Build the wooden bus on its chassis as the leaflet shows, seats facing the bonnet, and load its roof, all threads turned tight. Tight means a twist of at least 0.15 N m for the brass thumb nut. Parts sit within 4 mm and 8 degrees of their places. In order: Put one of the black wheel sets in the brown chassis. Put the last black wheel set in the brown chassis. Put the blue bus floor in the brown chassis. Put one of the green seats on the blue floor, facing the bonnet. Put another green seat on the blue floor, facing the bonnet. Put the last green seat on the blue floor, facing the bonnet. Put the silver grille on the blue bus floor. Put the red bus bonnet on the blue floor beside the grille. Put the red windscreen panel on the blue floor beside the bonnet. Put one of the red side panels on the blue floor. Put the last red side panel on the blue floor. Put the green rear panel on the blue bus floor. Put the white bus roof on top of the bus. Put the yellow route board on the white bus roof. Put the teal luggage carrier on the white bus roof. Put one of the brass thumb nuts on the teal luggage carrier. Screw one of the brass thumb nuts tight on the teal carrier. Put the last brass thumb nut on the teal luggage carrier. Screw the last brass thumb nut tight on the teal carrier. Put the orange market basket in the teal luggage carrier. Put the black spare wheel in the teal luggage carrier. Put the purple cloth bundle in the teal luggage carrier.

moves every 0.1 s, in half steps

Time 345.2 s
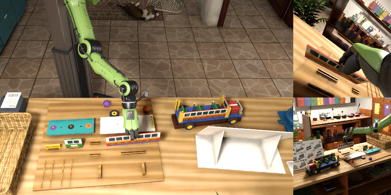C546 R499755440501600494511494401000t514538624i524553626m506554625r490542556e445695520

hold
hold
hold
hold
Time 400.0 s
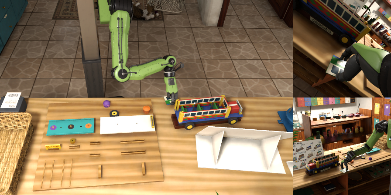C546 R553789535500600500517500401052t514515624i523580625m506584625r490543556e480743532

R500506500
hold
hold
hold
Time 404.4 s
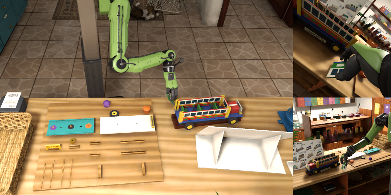C546 R550777529500600496517496402050t516516624i523578625m506584626r490543556e477724528

R500506500501502498500
R500510500
R499512502503500500500
R493512502
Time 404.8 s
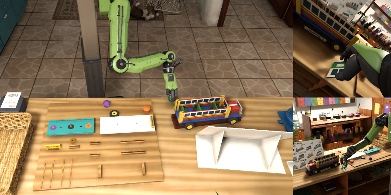C546 R550779529501600497517497401051t516516624i523579625m506584625r490543556e477724528

R487510499t500504499
R486510498m500496499
R487510499
R487512499502498501500t499496501m501498501r500498510
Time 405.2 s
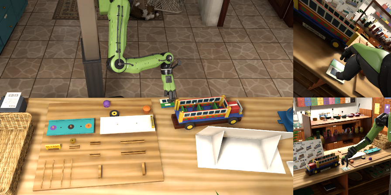C546 R547781529501600498517498401046t516519623i523579625m506580624r490542557e474724528

R489512501t499495501
R492510501
R494506500r500500502
hold
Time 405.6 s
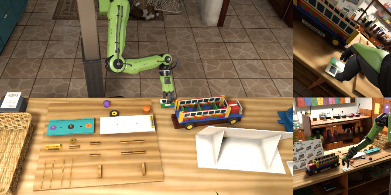C546 R546783529500600498518498402050t515515624i523579625m507580626r490541566e473724527

hold
R498506496500504500500t500498500i500502501m500501500
R495510493500506500500t500490500i500510501m500510500
R497508495t500483500i500516500m500517500
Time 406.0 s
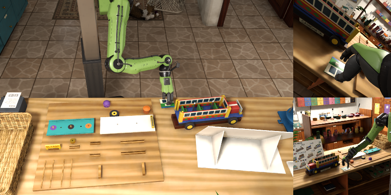C546 R545784528500600498515498401061t515509625i524585626m507585626r490540566e472724528

hold
hold
Ri500503500
Ri500501500
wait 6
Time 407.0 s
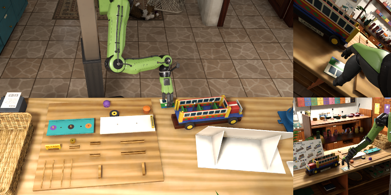C546 R545784528500600498515498401084t515497624i524596625m507597626r490540566e472724528

R500514500503500500500
R500526500
R500526500504500498500
R500518500503500500500
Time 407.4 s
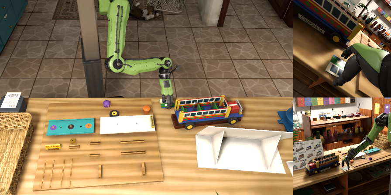C546 R545788528500600500515500401084t515497624i524596625m507597626r490540566e472725529

R500510500
hold
R499500504
R498500509
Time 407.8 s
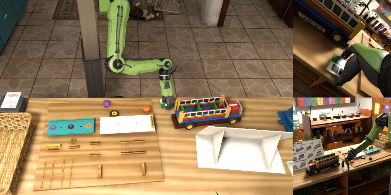C546 R545790528500600501515501401084t515497624i524596625m507597626r490540566e472725530

R498498514503500500500
R498498517
R498498517503500500500
R498498517504500501500
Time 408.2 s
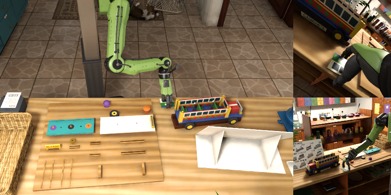C546 R545789531500600503515503401084t515497624i524596625m507597625r490540566e471726531

R498498520
R498500520504500501500
R497500519
R497498519503500500500
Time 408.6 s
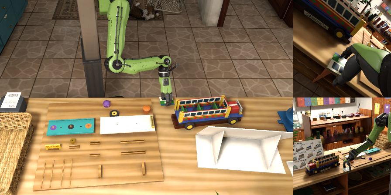C546 R544789535499600506515506401085t515497624i524596625m507597625r490540566e471728533

R497500516503500500500
R498500511
R499500510502500501500
hold
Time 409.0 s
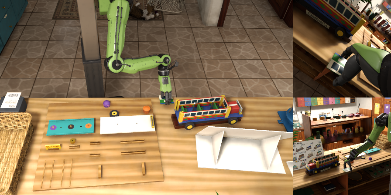C546 R544789537499600507515507401085t515497624i524596625m507597625r490540566e471729534

hold
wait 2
R499500504
R499500507502500501500
R499500510
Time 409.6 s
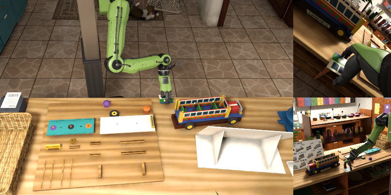C546 R544789538498600508515508401085t515497624i524596625m507597625r490540566e471729535

R501498508
hold
R500498503500502500500
R499494502
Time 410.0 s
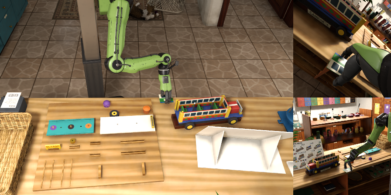C546 R544788539498600509514509401085t515497624i524596625m507597625r490540566e471730535

R502484501498500499500
R500470500496498499500
R500456500493500499500
R502438501491500498500
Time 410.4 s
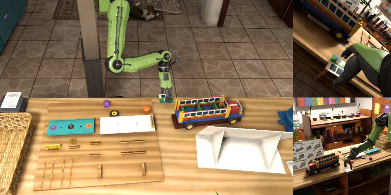C546 R543783539499600506515506401085t515497624i524596625m507597625r490540566e471728533

R502420501490498496500
R499408502488494489500
R497406500488490484500
R494420500489490485500
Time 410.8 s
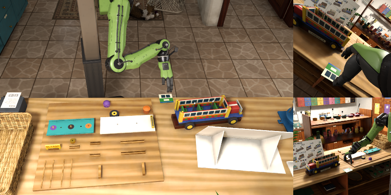C546 R544764539507600498519497402085t515497624i524596625m507597625r490540566e473722525

R495442503494492489500
R499470504497496495500
hold
hold
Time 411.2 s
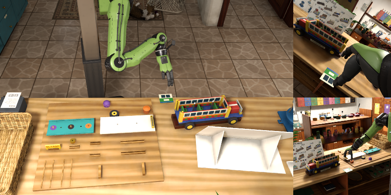C546 R543756540512599495522492403085t515497624i524596625m507597625r490540566e474717521

R500500500
hold
B503500500
B508500500
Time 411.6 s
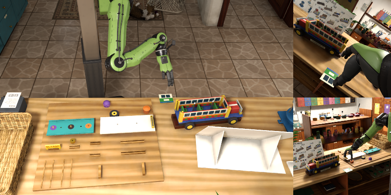C546 R544756540512599495522492403085t515497624i524596625m507597625r490540566e474718521

B514500500
B521500499
B527500499
B532500499
